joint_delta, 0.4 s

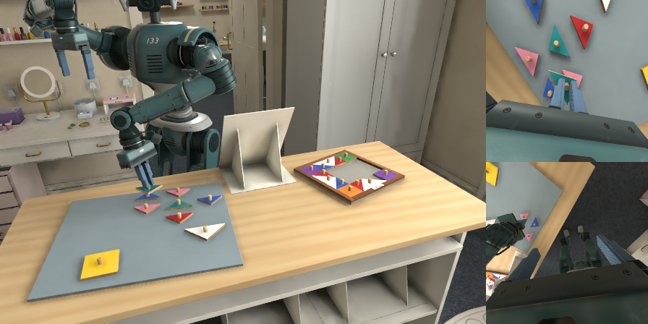R joints 118 10 -91 83 -62 97 -105, 416 18 405, 0 0 -100, 0 -100 0, 110. L joints 87 48 -108 103 -104 83 150, 443 273 95, -1 24 -97, 100 3 0, 11. Torso joints 483. Base. Camera 1074 1006 613, -76 -47 -45, -51 86 -4

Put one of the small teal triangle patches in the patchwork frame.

L522691492583463495376489 B500500500
